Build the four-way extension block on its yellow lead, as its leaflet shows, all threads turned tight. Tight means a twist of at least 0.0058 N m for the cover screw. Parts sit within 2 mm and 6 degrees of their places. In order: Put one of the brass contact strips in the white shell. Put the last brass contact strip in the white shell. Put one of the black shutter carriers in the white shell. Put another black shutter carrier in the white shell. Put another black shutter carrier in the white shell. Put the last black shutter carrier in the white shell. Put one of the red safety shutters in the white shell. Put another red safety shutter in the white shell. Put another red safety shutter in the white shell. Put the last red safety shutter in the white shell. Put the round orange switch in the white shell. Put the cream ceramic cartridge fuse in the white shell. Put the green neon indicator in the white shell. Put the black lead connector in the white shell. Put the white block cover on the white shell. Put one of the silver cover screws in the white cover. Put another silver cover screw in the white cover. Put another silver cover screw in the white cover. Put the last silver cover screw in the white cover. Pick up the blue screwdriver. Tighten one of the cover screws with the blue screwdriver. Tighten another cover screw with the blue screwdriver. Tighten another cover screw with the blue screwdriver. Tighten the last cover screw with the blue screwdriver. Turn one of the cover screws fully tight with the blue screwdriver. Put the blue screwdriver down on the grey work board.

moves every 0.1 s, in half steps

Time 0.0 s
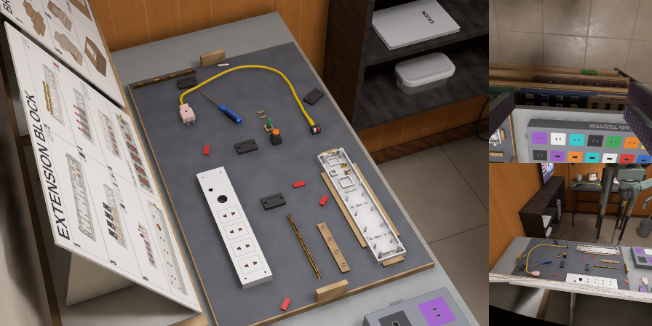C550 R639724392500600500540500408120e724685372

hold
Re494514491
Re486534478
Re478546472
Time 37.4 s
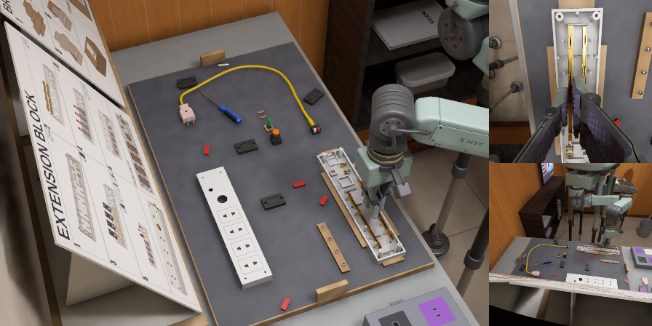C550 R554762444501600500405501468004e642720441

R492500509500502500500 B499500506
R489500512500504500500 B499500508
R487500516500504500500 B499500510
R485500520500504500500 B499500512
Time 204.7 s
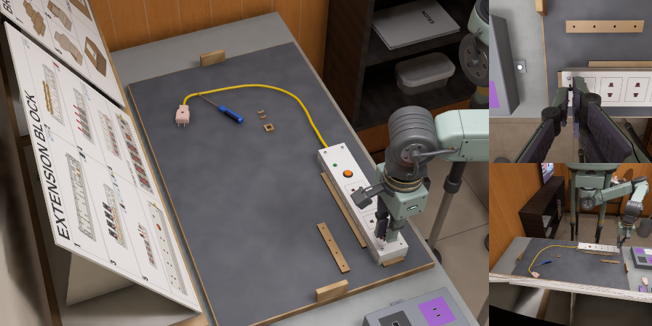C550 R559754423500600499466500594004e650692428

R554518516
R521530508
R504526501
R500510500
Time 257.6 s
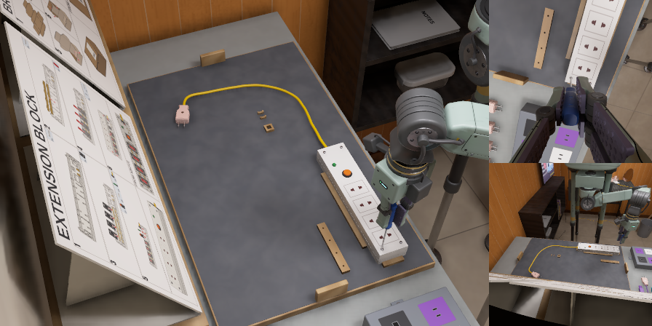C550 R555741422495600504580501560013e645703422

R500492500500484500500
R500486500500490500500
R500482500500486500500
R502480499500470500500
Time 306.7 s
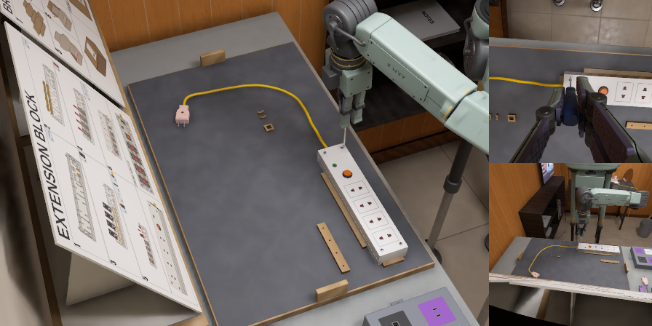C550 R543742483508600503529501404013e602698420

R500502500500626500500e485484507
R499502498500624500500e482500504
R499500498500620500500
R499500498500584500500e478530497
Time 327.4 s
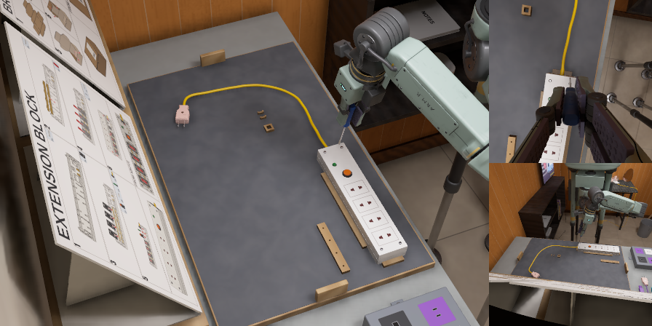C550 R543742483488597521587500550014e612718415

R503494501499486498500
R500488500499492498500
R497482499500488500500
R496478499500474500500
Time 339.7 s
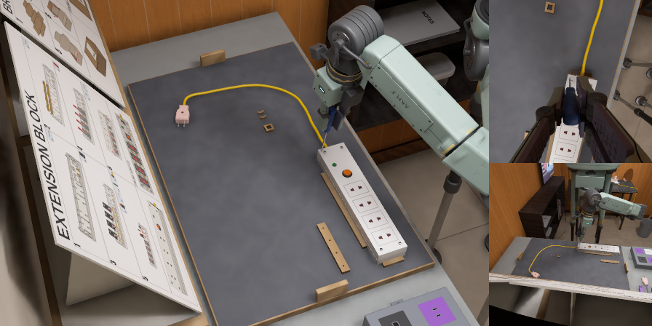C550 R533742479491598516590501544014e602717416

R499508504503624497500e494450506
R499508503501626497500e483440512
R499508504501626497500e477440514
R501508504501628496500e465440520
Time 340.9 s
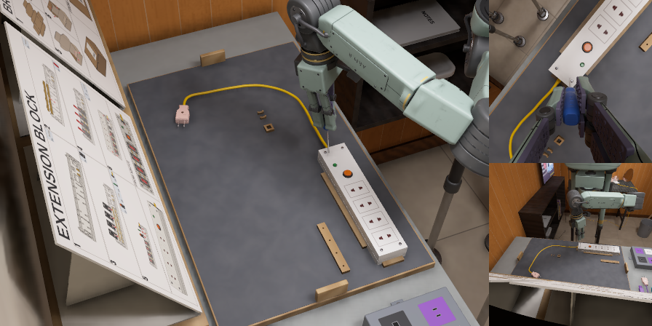C550 R533742481515598490443500418014e587696424

hold
hold
R501504496
R501492497497496499500
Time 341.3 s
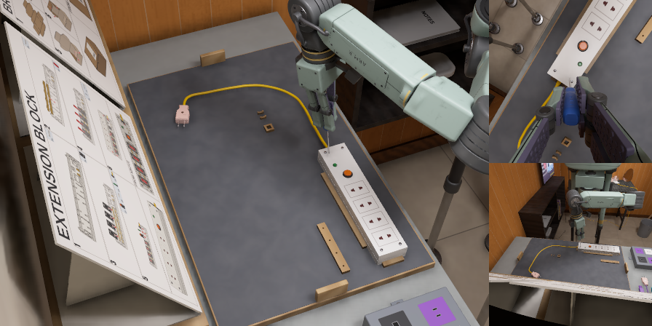C550 R533741481515598489440500420014e587695425

R501480497497486499500
R500476500498454501500
R503486501500418500500
R503494501500396500500e535458505
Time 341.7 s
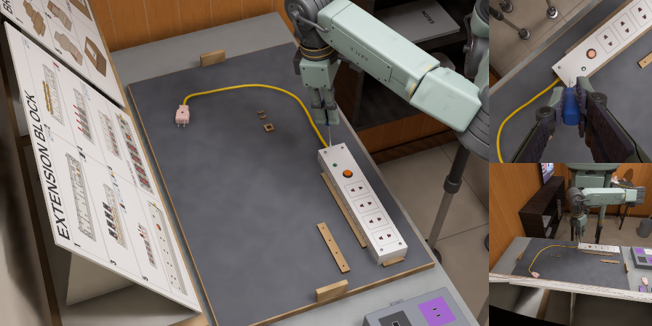C550 R533738481519598495477499403014e589690426

R503496501500388500500
R501496502501386502500e538490494
R501496502501384502500e535516484
R501498502502384499500e536522482
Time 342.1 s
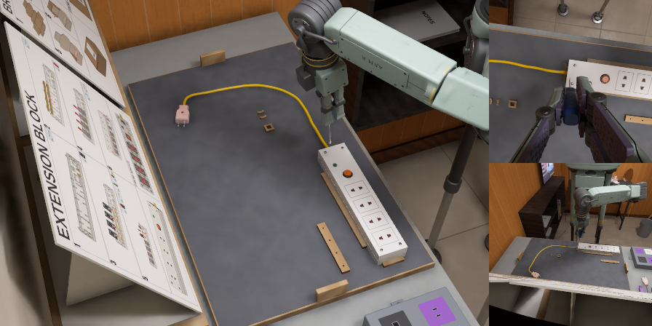C550 R533737481516598510556499417014e597687425

R501498502500384500500e539518485
R500498500500384500500e539524483
R498498501500386500500e539522485
R498498501500384500500e544506492
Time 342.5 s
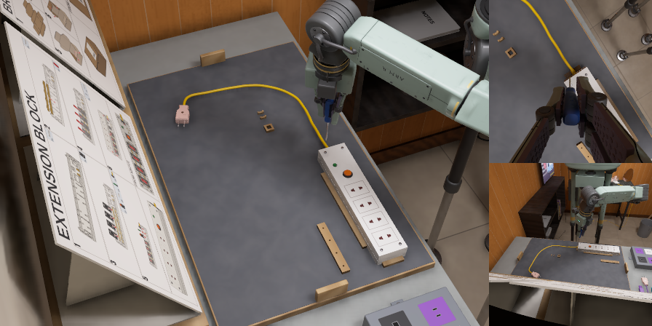C550 R533737482503598519599499485014e605691422

R500498500500384500500e543502496
R500496500500384500500e539502496
R499498498502386499500e531500498
R499498498502386499500e521500499
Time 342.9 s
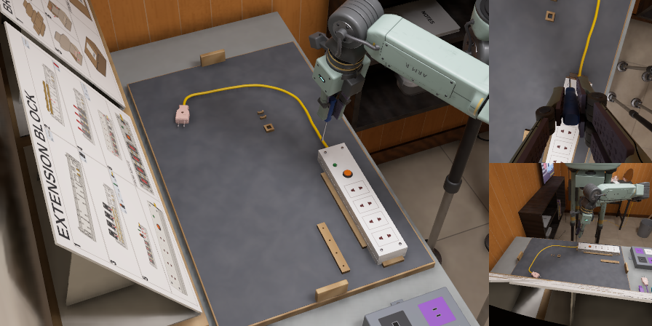C550 R533736481489598515578499563014e613691421

R500498500500386500500e508502499
R500498500500386500500e500498500
R501498497500386500500e489492504
R501500497500384500500e475490506
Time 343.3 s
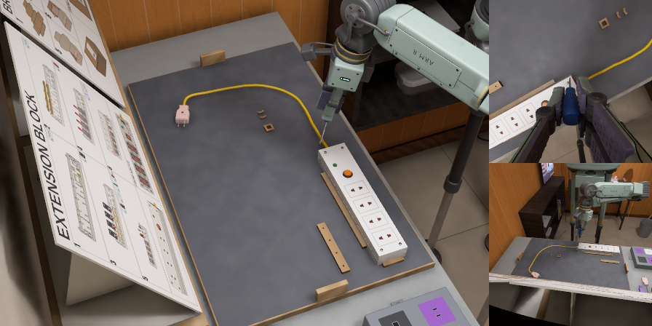C550 R533736481481598502506499600014e613690421

R501500497500386500500e462494506
R501500497499390498500e456492506
R502500499499398498500e463480510
R502504499500422500500e473480513
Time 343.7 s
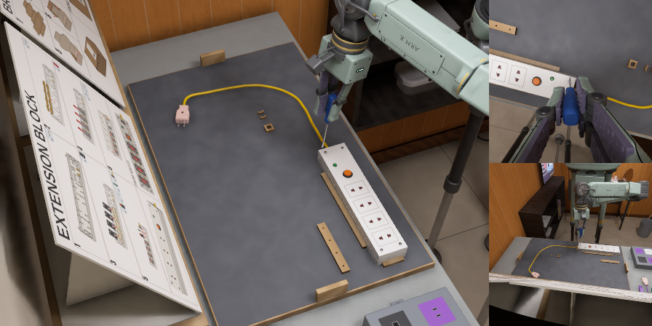C550 R534736481485598488436500577014e606688423

R502506499500446500500e475502502
R500506500500472500500
hold
Re497504499
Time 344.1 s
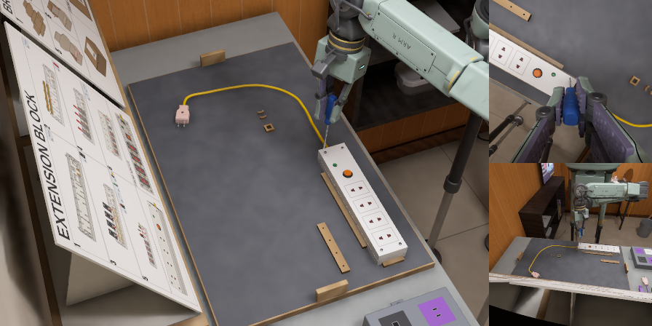C550 R534737481488598486424500564014e602687423

hold
hold
R502492499502500499500
R504486501
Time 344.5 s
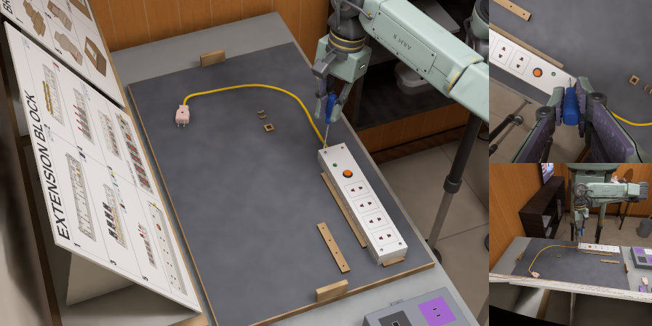C550 R534736481488598487424499565014e602688423

R506488500504500499500
R504496501
R502500499502500499500
hold
hold
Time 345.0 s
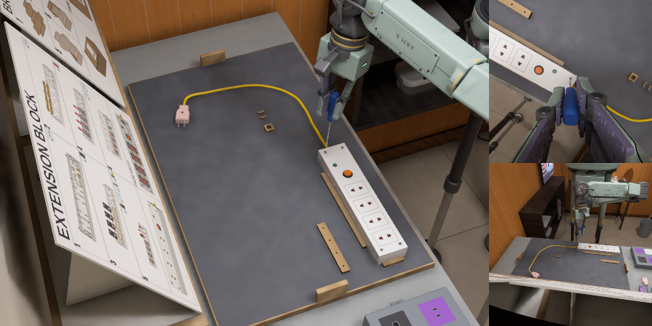C550 R535735481488599488424499565014e603689423

R500512500499500503500
R498522501496500506500
R498528501494502506500
R498526501494502506500
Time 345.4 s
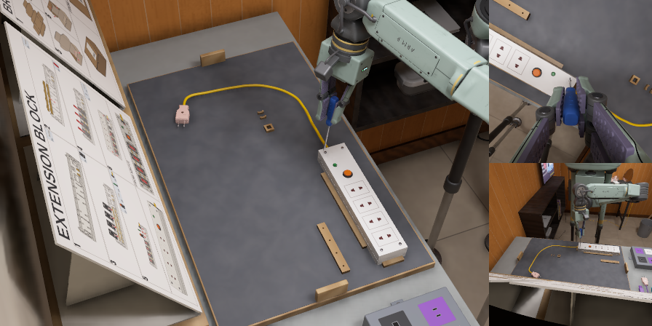C550 R534739481485598486424498565014e603689423

R499522498495502504500
R499514498
R500508500
hold
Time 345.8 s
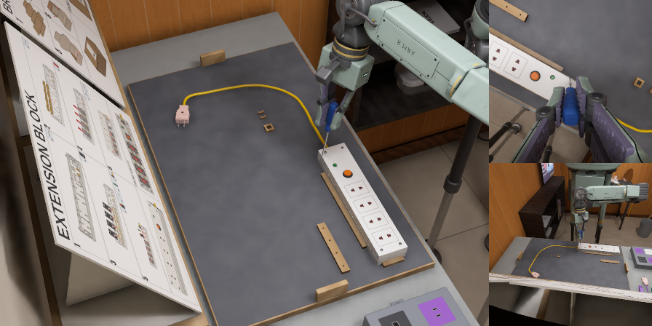C550 R534742481483597483425498566014e603689422

hold
R499502498
R501502497
R503502497
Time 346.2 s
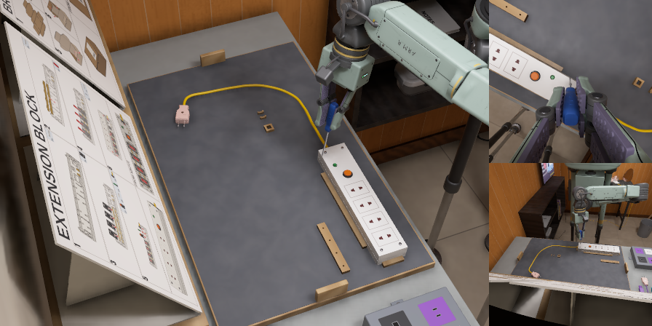C550 R535742481483597484425498566014e604690422

R503502497499504498500
R503502497499526498500
R501504497499554498500
R499504498499588498500
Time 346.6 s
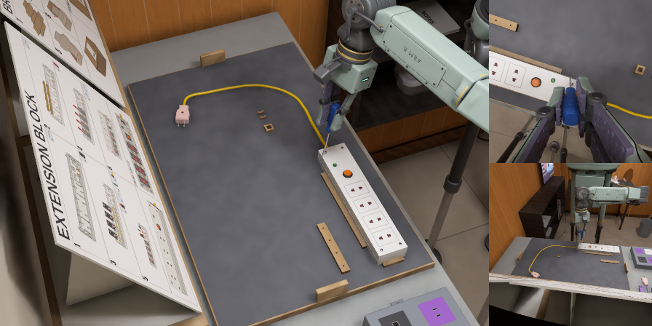C550 R535742480480597488444499583014e606694420

R496506499500612500500e514598472
R496506499502624499500
R497506497502626499500
R496506499504626499500
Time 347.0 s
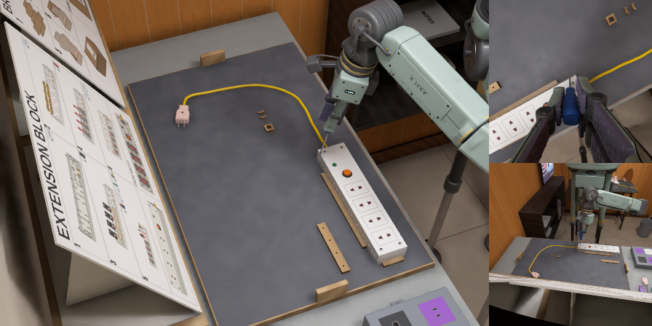C550 R535742479478597506527500596014e608712416

R496506501504624499500
R496506501504626499500
R496506501504622499500e491490503
R495506504501622497500e499440503
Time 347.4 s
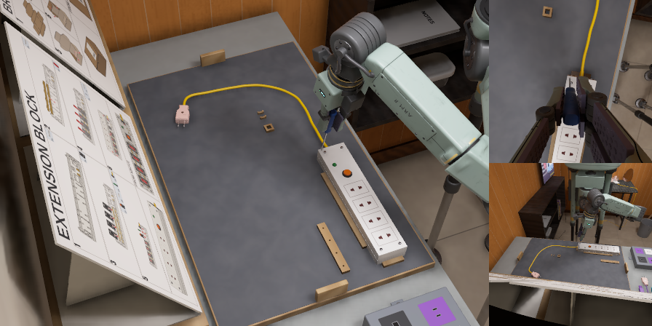C550 R533742479491597521591499542014e604721416

R497506505501622497500e489432506
R497506505501628497500e470432512
R499506504501626497500e464430518
R502506506499624498500e459432522
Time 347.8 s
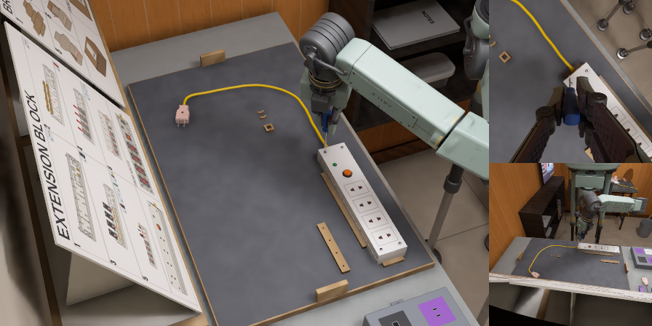C550 R532742480510597520589500455014e600706418

R502506506499624496500e455440523
R501506504499624496500e452446526
R503506503499626496500e451466525
R505506503497628499500e458468525
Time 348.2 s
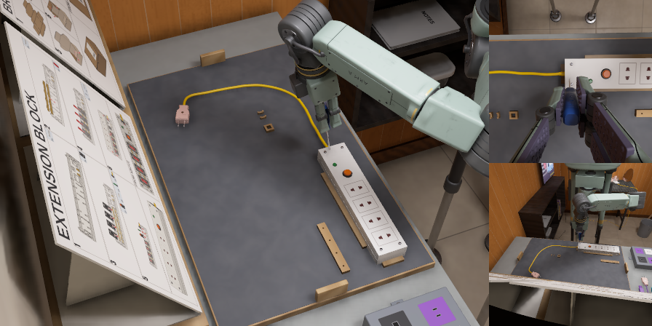C550 R532742481522597505522500402014e591696423

R505506503497626499500e461488517
R506506500495626497500
R504506501496618499500e478498509
R502506499497580499500e497478509
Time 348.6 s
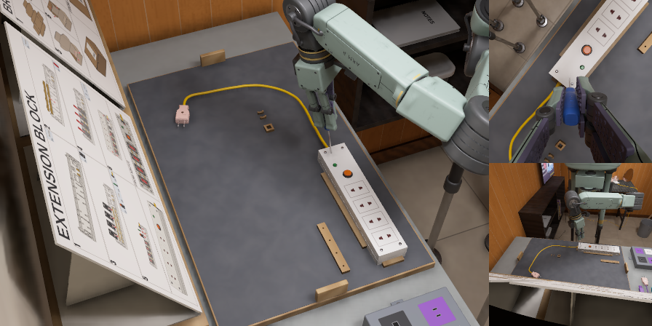C550 R533742482518597486441499419014e585695425

hold
R500506494497508499500
hold
hold
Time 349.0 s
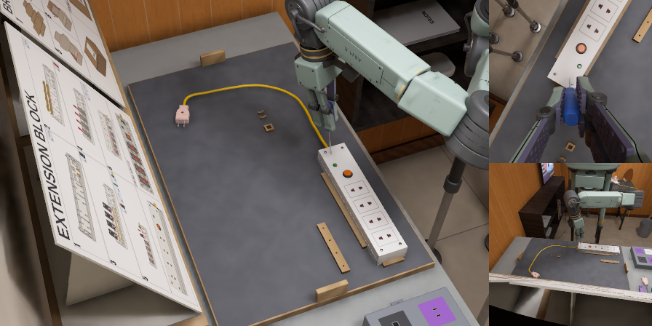C550 R533742481517597485436500424014e585693426

R501502496496492501500
R499498496498478501500
R499496496498446501500
R499494498500414500500e522472503
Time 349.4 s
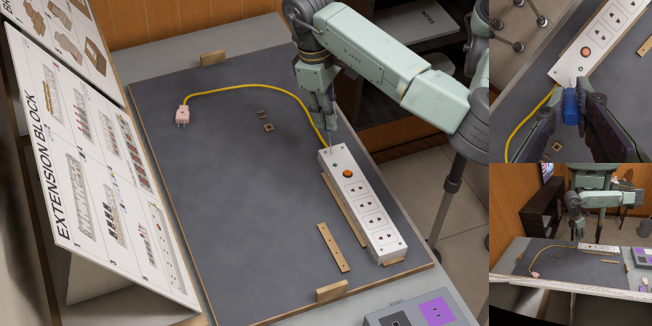C550 R533741481520597489458498409014e586691426

R499496498500390500500
R499498496500380500500
R499500496500378500500e542496488
R499500496500376500500e546514481
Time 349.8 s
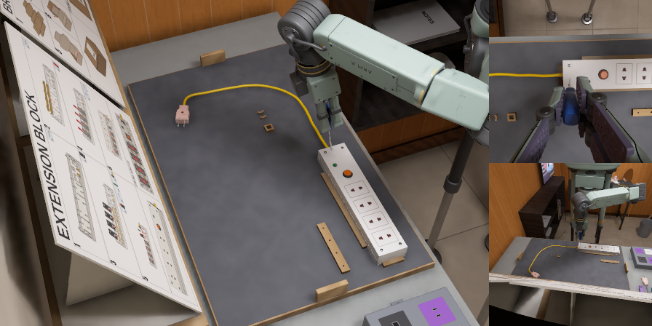C550 R533741480522597508541498409014e594687426

R501500496501376502500e554520480
R501500496500374500500e560524478
R504500499502376499500e558530479
R504500499502378499500
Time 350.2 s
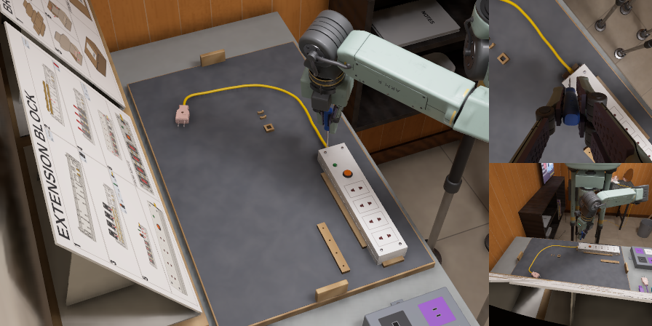C550 R533741480507597523597499476014e605691421

R504500499500376500500
R504498499500382500500e570462515
R504500501500382500500e558480510
R502502499500386500500e541496503
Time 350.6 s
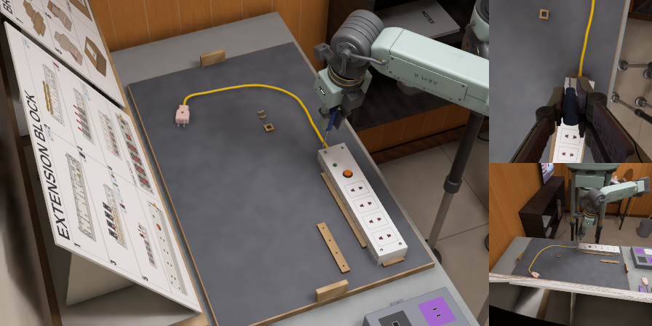C550 R534741479488597520582499557014e619686423

R503500501500386500500e523504501
R503498503500390500500e508506497
R503500503500392500500e493502498
R501500502502392499500e477500499
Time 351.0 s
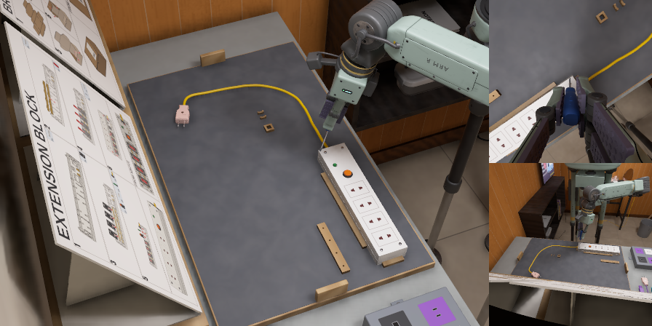C550 R535741480477597505518499598014e622686423

R499500503502392499500e466486505
R499500504500388500500e455474511
R499500504498388501500e442478511
R499502504500400500500e434502503
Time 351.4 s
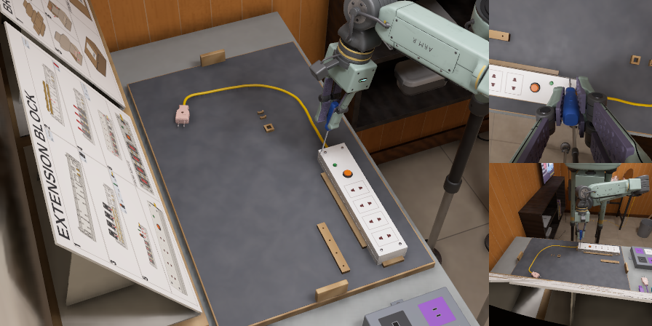C550 R534741481480597487443499582014e613683425

R498504501500416500500e439508501
R500506500500448500500
R500504500500478500500
R502502499
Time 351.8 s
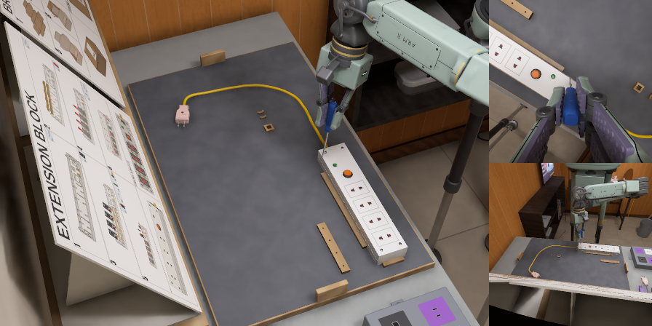C550 R534742481485597482420499560014e605683425

R504502499
hold
R503502497499502498500
R501504497499524498500
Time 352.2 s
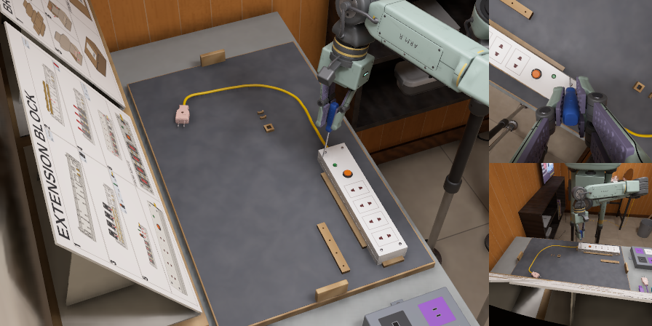C550 R535742480484597482422498562014e606683425

R501504497499552498500
R499506498502586499500
R497506499502610499500
R496506499502624499500e514612466
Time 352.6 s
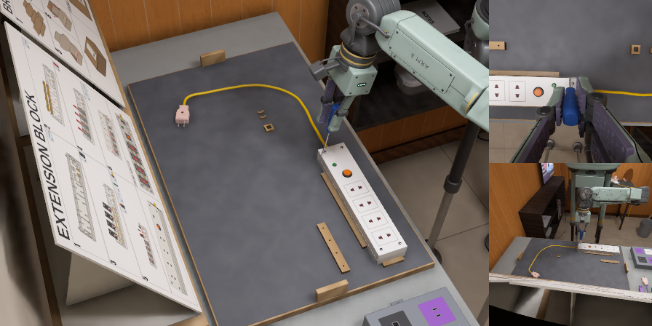C550 R535742480478597494474500597014e609695420

R495506497502628499500
R496506499504626499500
R496506501504624501500
R494506502504626499500
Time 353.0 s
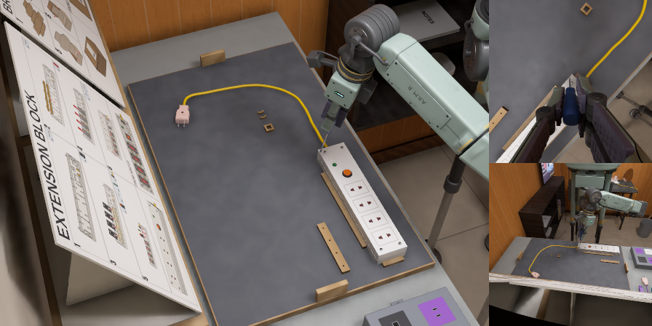C550 R534742479482597514559500581014e609715416

R494508502504624499500e465548501
R497508503502624499500e474496504
R497508505502628499500e489450504
R497508505501628497500e480426511
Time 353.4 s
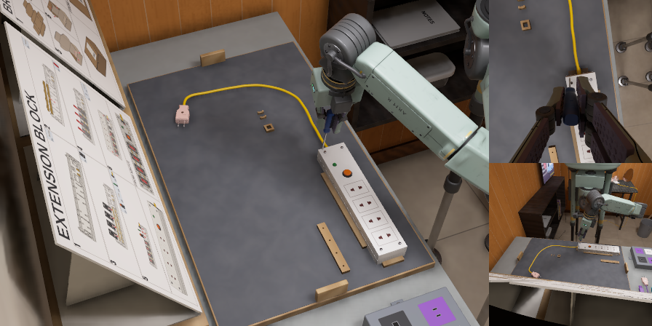C550 R533742479498597522600500505014e604715416

R499508504501626496500e468424517
R500508506501626496500e461426521
R502508506499628496500e454430526
R502508506499630496500e449448525
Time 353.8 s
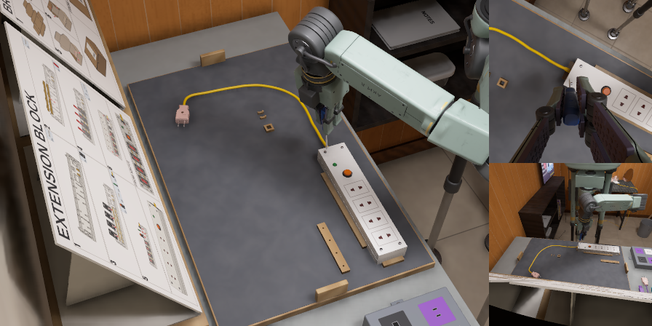C550 R532742480516598515566500425014e597700420

R503508503499624496500e451468523
R505508503497626497500e456466525
R506508500497626497500e458486518
R506508500495628497500e460504513
